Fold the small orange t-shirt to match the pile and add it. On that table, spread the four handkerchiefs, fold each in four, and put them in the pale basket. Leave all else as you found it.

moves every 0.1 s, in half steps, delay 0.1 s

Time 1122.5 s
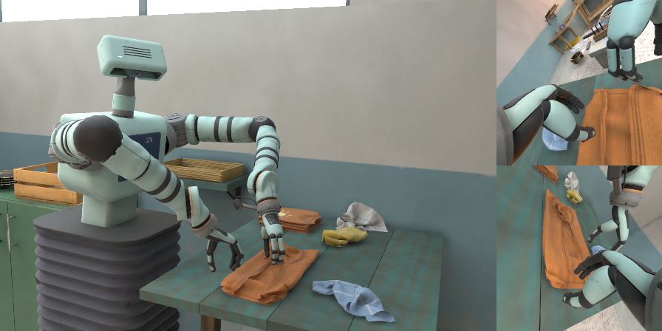C510 R486612529500600500591500541037t513514604i518564605m503564605e428525473 L518610536499600501466499594037t512485605i518436606m504436606e510534622

R494506510500484500500 L500516429498520499500
R496504509500488500500 L500516444498516499500
R497502507500492500500 L499512463499510497500
L498506484
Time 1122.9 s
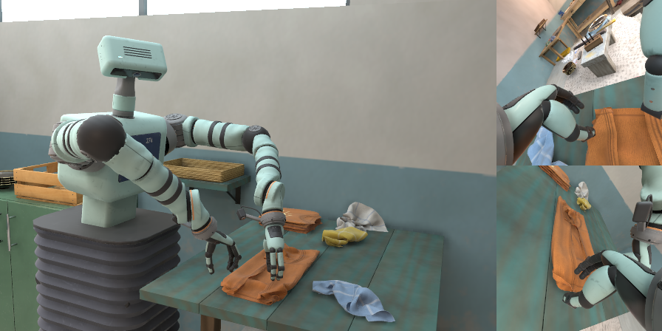C510 R486614530500600500586500551037t513514604i518564605m503564605e429525473 L518614521499600501479499598037t512485605i518436606m504436606e505542610

L498500499498502499500
hold
hold
hold
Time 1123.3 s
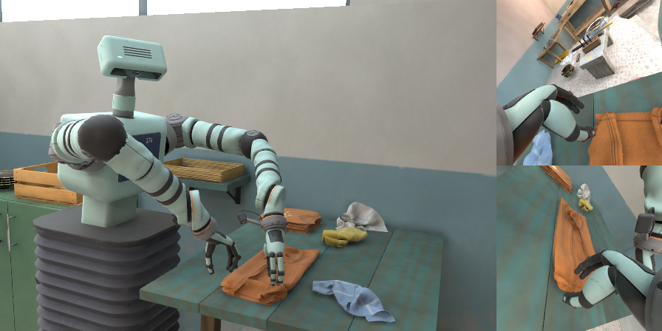C510 R485614531500600500586500551037t513514604i518564605m503564605e429525474 L518614520500600500481500598037t512485605i518436606m504436606e505543610

hold
L498498506
hold
hold
R499498502t500501500i500499500 Lt500499500i500501500m500502500
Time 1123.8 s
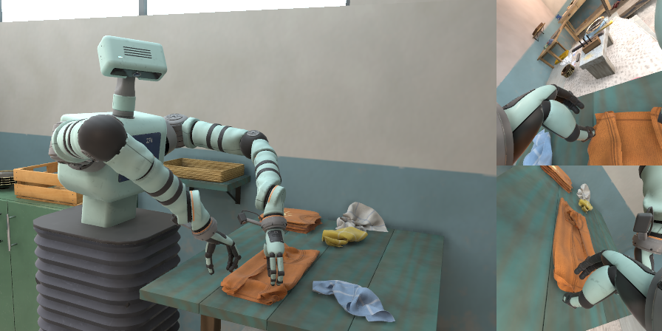C510 R486614531500600500586500551037t513514604i518564605m503564605e429525474 L518615520500600500481500598037t512485605i518436606m504436606e505543610

R502504501500496500500t500502500 L496502500500504500500t501497499i500502499m500502499
R504510500500492500500t501510499i500493499m500497499 L493510497500510500500t501488498i500507499m500504499
R509518499500488500500t500502500i500497500m500498500 L488518493500518500500t500497500i500502500m500501500
R511522500500486500500t500506499i500496499m500497500 L486522492500524500500t501491498i500506499m500504499
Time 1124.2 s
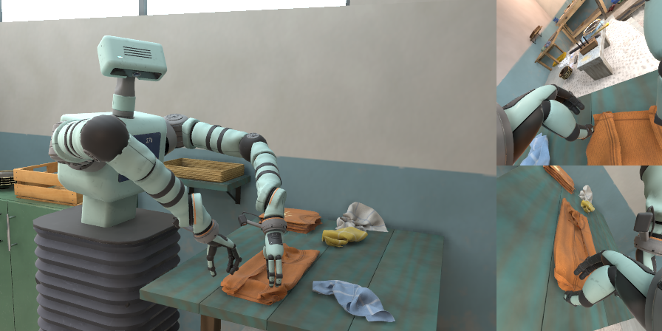C510 R487617530500600500583500556029t513520604i518560605m503563605e431525475 L517617519500600501489499599026t513478604i518440605m504439605e504547609

R509522499500484500500t501516496i499490498m500494499 L487522495498524499500t500504500i500499500m500501500
R507522498500484500500t500501500i500499500m500499500 L489522496498524499500
R504520501500488500500t500494501i500504501 L493518497500520500500t499506501
R499516502500492500500t499490502m500502501 L496516500500514500500
